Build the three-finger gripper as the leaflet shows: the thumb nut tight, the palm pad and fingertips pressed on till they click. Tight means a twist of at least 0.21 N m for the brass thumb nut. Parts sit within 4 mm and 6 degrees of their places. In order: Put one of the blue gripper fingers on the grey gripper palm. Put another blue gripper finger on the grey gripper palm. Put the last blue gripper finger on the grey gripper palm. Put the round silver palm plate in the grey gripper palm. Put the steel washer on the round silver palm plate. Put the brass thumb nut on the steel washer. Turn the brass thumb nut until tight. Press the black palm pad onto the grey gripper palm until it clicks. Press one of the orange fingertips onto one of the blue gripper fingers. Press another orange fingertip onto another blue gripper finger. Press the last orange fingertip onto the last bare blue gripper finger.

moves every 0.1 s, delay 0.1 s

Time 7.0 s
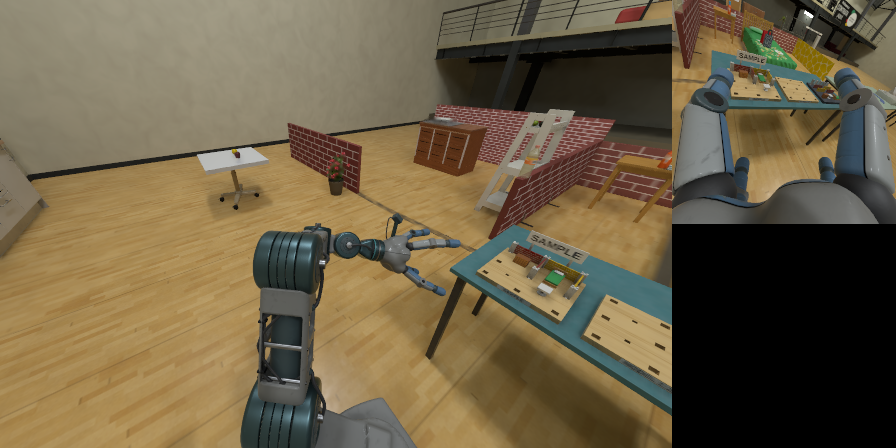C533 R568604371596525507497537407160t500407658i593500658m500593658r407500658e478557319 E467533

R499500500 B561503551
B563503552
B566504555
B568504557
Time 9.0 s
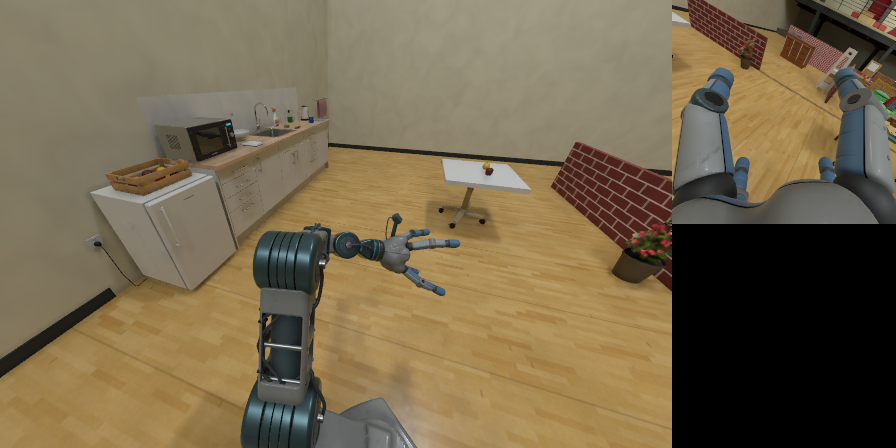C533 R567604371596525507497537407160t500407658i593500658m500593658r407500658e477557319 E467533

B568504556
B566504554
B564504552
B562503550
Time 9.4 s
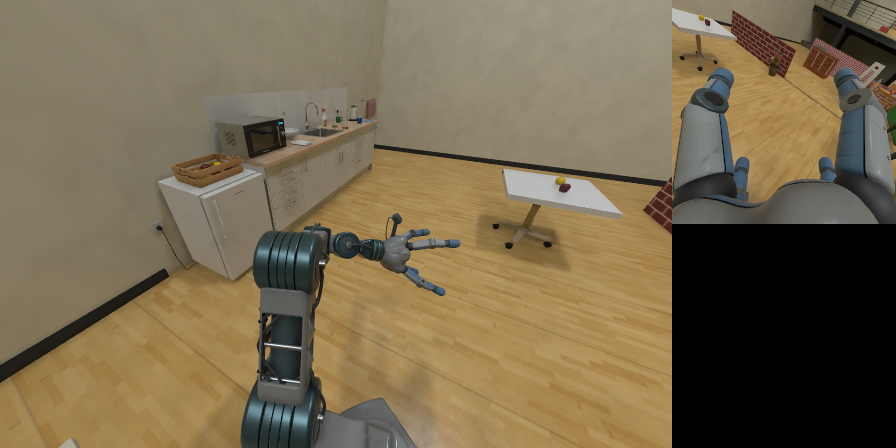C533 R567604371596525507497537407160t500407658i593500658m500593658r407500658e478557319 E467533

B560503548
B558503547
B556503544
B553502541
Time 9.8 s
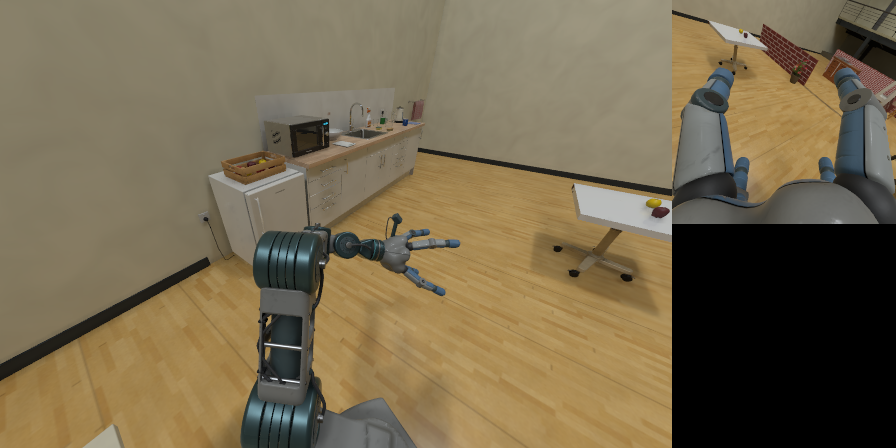C533 R567604371596525507497537407160t500407658i593500658m500593658r407500658e478557319 E467533

B550502539
B547502537
B544501534
B541501531
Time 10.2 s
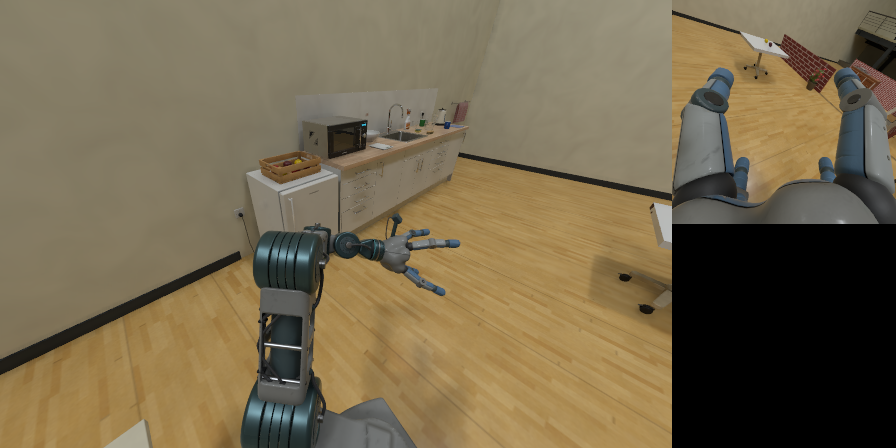C533 R567604371596525507497537407160t500407658i593500658m500593658r407500658e479557319 E467533

B538501530
B534501528
B531501524
B527500521
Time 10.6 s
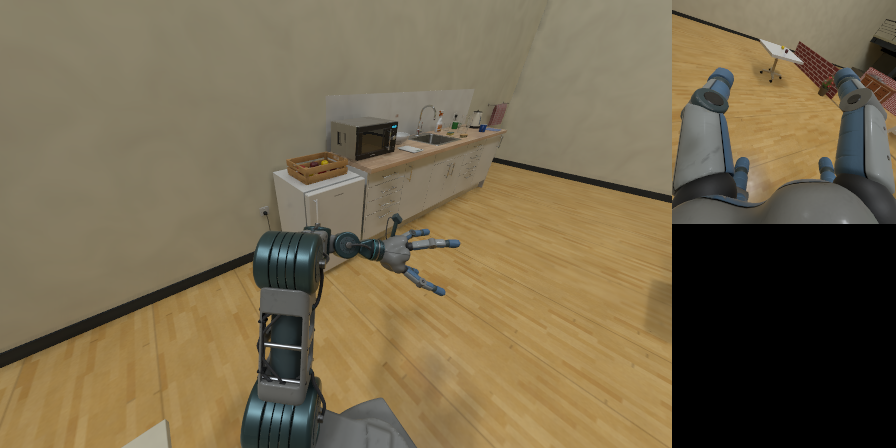C533 R567604371596525507497537407160t500407658i593500658m500593658r407500658e480557318 E467533

R501500500 B523500517
B520500515
B517500514
B513500511
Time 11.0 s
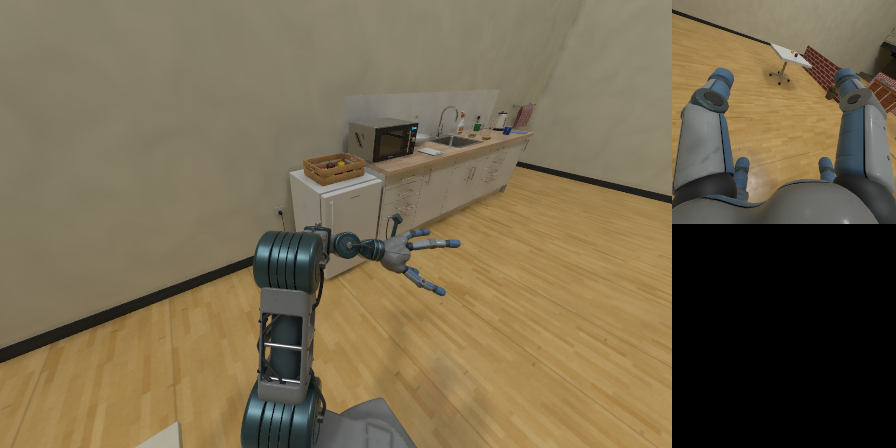C533 R568604371596525507497537407160t500407658i593500658m500593658r407500658e480557318 E467533

B508500508
R501499499 B504500506
hold
hold
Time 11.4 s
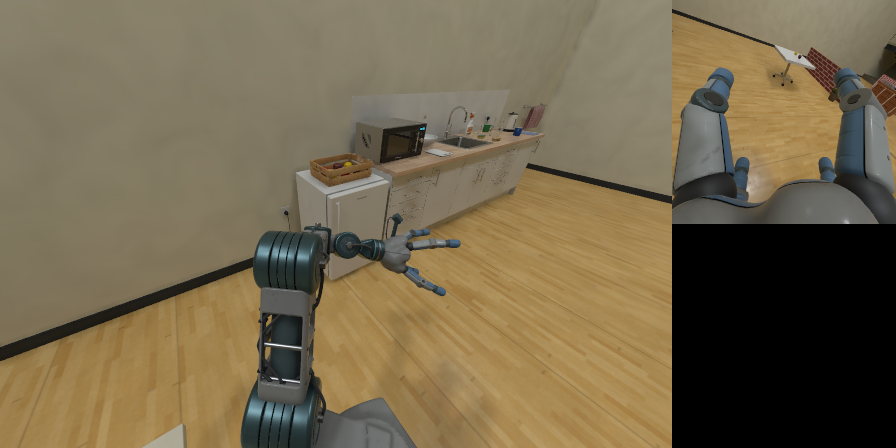C533 R568603371596525507497537407160t500407658i593500658m500593658r407500658e481557317 E467533

hold
hold
hold
hold
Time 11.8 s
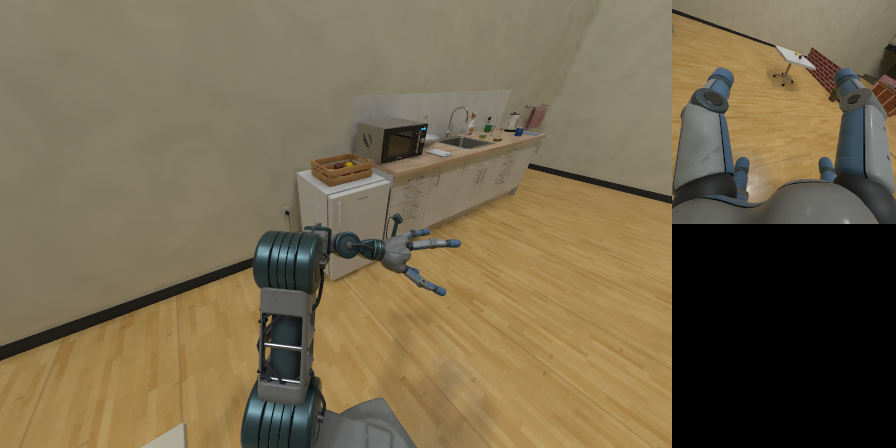C533 R568603371596525507497537407160t500407658i593500658m500593658r407500658e481557317 E467533

hold
hold
R500501502499500501500
R500502504498500502500
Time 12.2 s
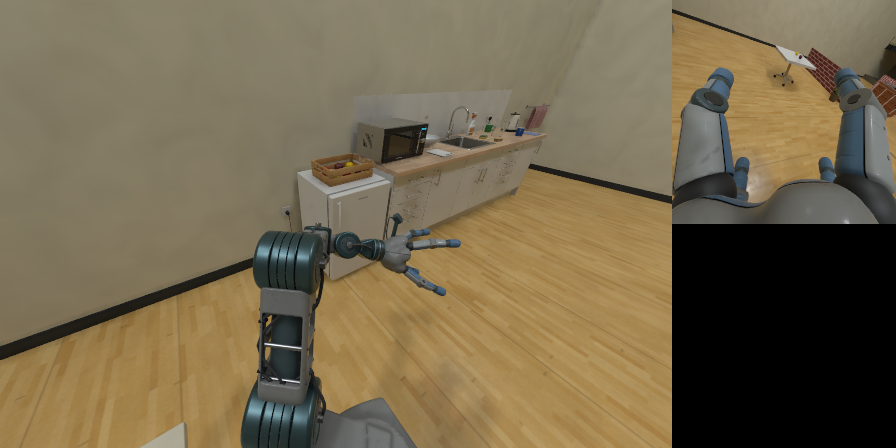C533 R568603371596526507497536407160t500407658i593500658m500593658r407500658e481557317 E467533

R500503506496500503500
R500504507495499504500
R500505510494498506500e504497506
R500506512492498507500e506495509
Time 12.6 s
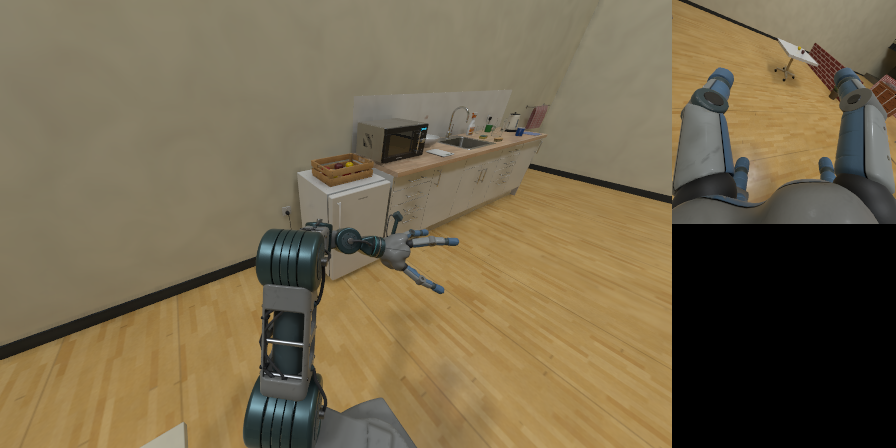C533 R568605374595532506496530405160t500407658i593500658m500593658r407500658e482556320 E467533

R501507514491497508500e508495510
R501508516490496509500e509496510
R501508517489495510500e510497511
R501508519487494511500e513496511
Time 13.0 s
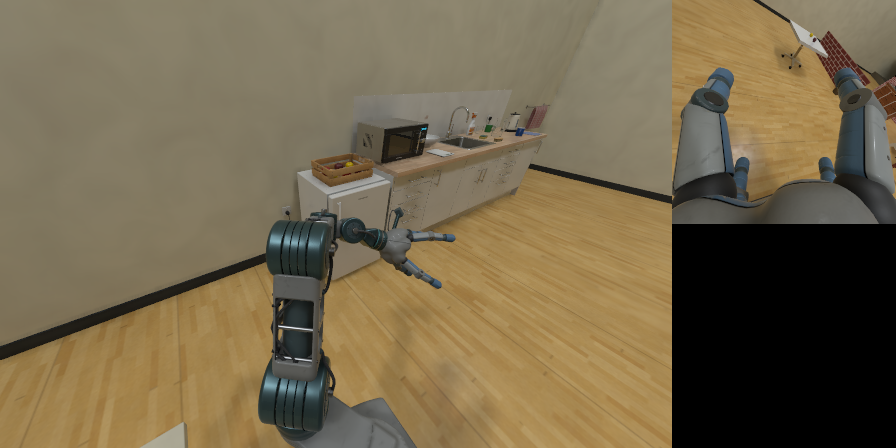C533 R568609380589545505498515401160t500407658i593500658m500593658r407500658e486555324 E467533

R501508520487492512500e515496511
R501508521486490513500e518496509
R501507521486488514500e521495509
R502506520485486515500e524495507
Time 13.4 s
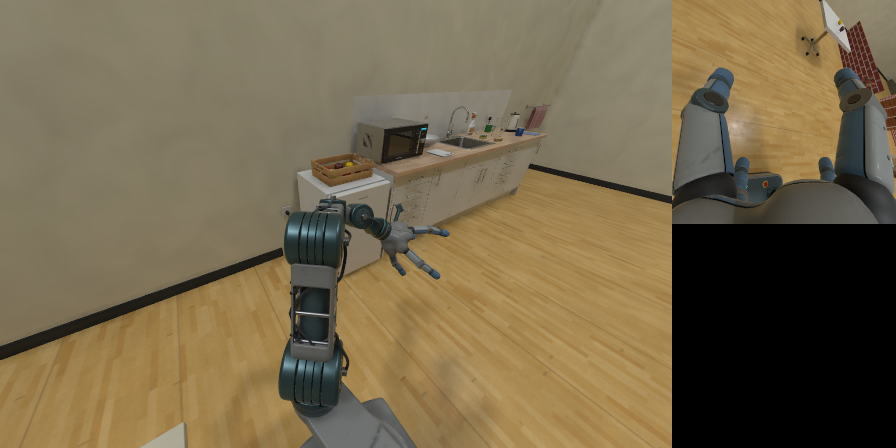C533 R568613389579561506512494401160t500407658i593500658m500593658r407500658e493553329 E467533

R503505519485484515500e526495505
R502503517485481515500e529496503
R502501515485479515500e531496500
R502499511485477515500e534496497
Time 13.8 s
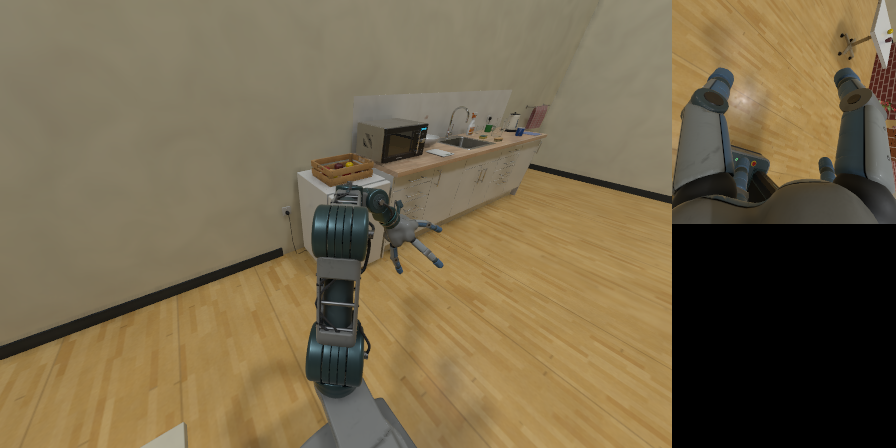C533 R568615396562578508540478411160t500407658i593500658m500593658r407500658e505551330 E467533

R502496507486474515500e536496493
R503494504486471514500e538497489
R505492500487468513500e539497486
R509491498489465510500e539498483
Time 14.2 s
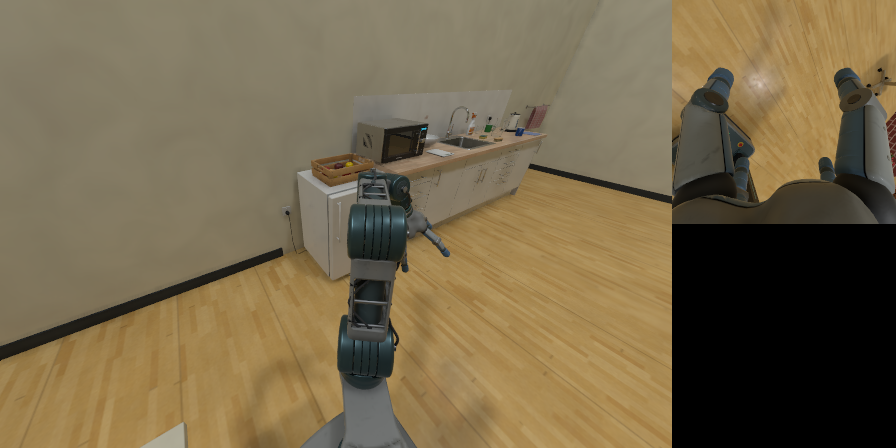C533 R568613399542590512576473441160t500407658i593500658m500593658r407500658e520550327 E467533

R515489496491463507500e539498479
R521486495494464504500e539498477
R526483493497467502500e538498473
R529480490501471500500e536499469
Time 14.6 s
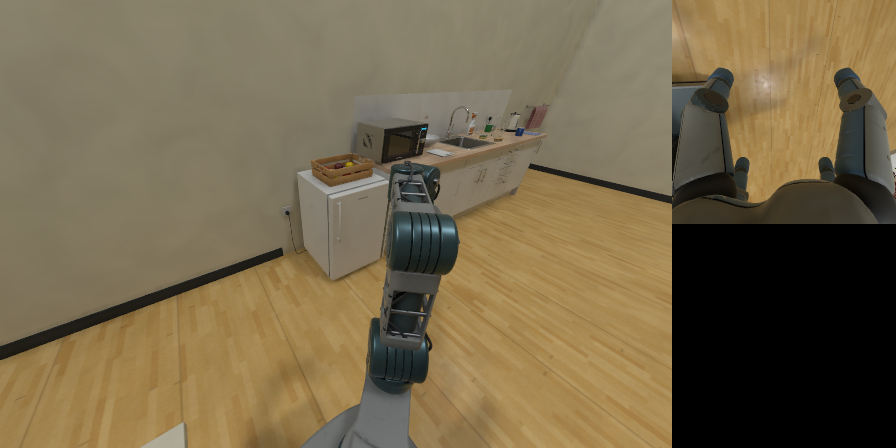C533 R576608397528594520596474490160t500407658i593500658m500593658r407500658e535549318 E467533

R530477488503475499500e533499466
R525475486504476497500e529500464
R510476490505471495500e524500463
R481481501504463493500e517500469
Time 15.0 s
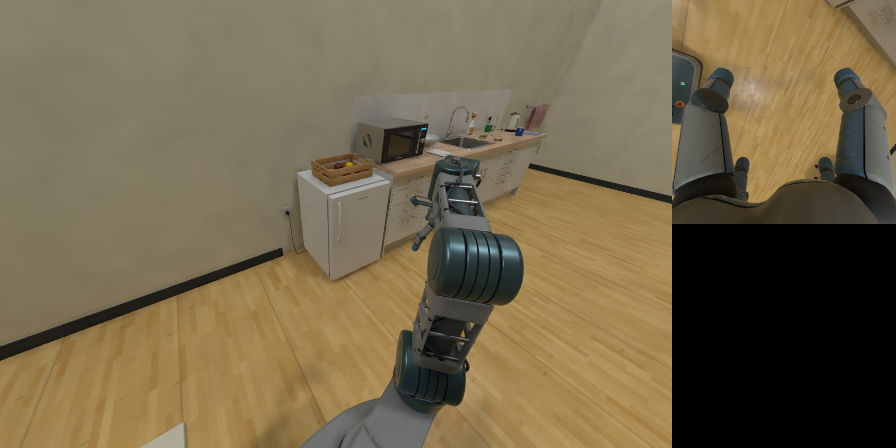C533 R585598392521591534591469526160t500407658i593500658m500593658r407500658e547549303 E467533

R448489515502455492500e510500481
R419498525501450491500e505500493
R400504524501448491500e500500502
R390507517502447491500e497500507
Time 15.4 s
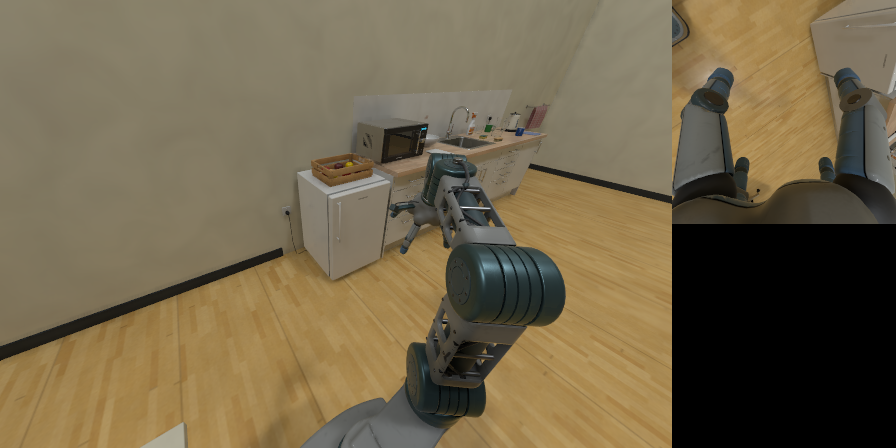C533 R554596400505589546548458577160t500407658i593500658m500593658r407500658e549549299 E467533

R389509507503449492500e495500509
R394510496503453494500e494500510
R402509487503457495500e494500510
R412508480503460495500
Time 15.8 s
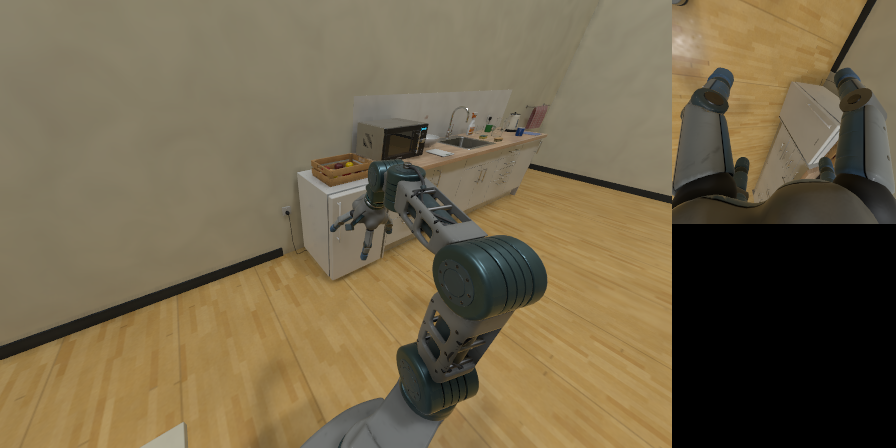C533 R510599399483588545484453587160t500407658i593500658m500593658r407500658e547549303 E467533

R423507476504464496500
R435506475503469498500
R447505475503475499500
R458504478502480499500
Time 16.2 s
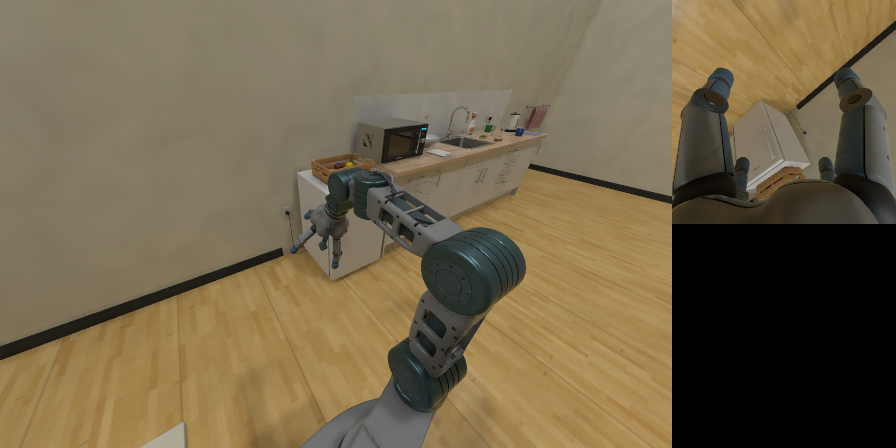C533 R482602389468587538445451567160t500407658i593500658m500593658r407500658e544549305 E467533

R468503482502484499500
R479502487501489499500
R489501492500494500500
hold
